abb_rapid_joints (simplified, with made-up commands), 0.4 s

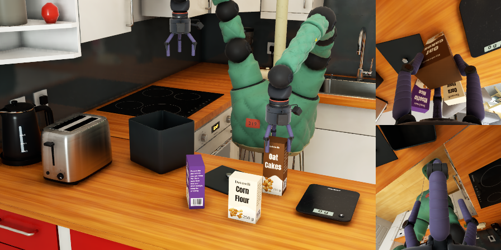R joints 1 -5 7 107 -21 72 5, 400 -292 395, 0 0 -100, 0 -100 0, 102. L joints 0 46 9 67 -24 60 13, 655 199 164, 0 0 -100, -1 100 0, 70. Torso joints 363. Camera 2182 621 770, -85 -42 -32, -44 90 0
T_ROB_R: MoveAbsJ [1.4,-5.1,6.6,107.1,-21.1,72.0,5.3], v10, fine, tool0;
T_ROB_R: g_MoveTo 101.9;
T_ROB_L: MoveAbsJ [0.0,45.9,9.5,67.3,-23.6,59.6,12.9], v10, fine, tool0;
T_ROB_L: g_MoveTo 69.8;
Set_torso [362.8];

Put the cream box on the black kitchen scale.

T_ROB_L: MoveAbsJ [0.2,46.0,9.6,67.4,-23.6,59.4,12.7], v10, fine, tool0;
T_ROB_L: g_MoveTo 94.9;
